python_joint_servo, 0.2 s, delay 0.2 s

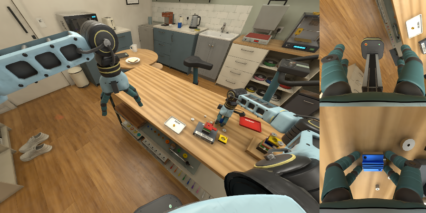R joints 14 74 -25 75 -103 77 46, 404 -570 15, -1 0 -100, -58 81 0, 49, tips 18 -33 131, 19 32 131, -19 33 131, -19 -33 131. L joints 110 14 -90 82 -71 97 -20, 457 -2 312, 0 0 -100, 0 -100 0, 112, tips 19 66 131, 19 -66 131, -19 -66 131, -19 66 131. Torso joints 704. Base. Camera 129 -31 605, 65 -25 -71, -35 -94 0
right.servo_j([0.245, 1.291, -0.430, 1.301, -1.798, 1.338, 0.800])
right.gripper.move(0.049)
right.move_thumb(0.018, -0.033, 0.131)
right.move_index(0.019, 0.032, 0.131)
right.move_middle(-0.019, 0.033, 0.131)
right.move_ring(-0.019, -0.033, 0.131)
left.servo_j([1.920, 0.237, -1.565, 1.436, -1.245, 1.700, -0.351])
left.gripper.move(0.112)
left.move_thumb(0.019, 0.066, 0.131)
left.move_index(0.019, -0.066, 0.131)
left.move_middle(-0.019, -0.066, 0.131)
left.move_ring(-0.019, 0.066, 0.131)
torso.move(0.704)
base.move(0.000, 0.000, 0.000)

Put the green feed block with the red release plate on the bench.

right.servo_j([0.245, 1.320, -0.418, 1.328, -1.778, 1.358, 0.811])
right.gripper.move(0.052)
right.move_thumb(0.018, -0.034, 0.131)
right.move_index(0.019, 0.034, 0.131)
right.move_middle(-0.019, 0.034, 0.131)
right.move_ring(-0.019, -0.034, 0.131)
left.servo_j([1.920, 0.238, -1.565, 1.437, -1.245, 1.700, -0.350])
